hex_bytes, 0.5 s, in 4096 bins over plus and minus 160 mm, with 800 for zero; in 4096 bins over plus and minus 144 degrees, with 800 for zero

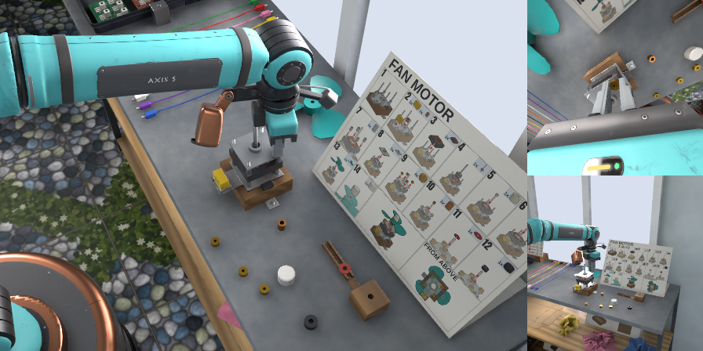R 25 791 638, 0 100 0, 16 0 -99, 16. Camera 926, 0 81 58, 100 0 0

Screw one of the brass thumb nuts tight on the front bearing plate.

7FA8038438008019F5FF4
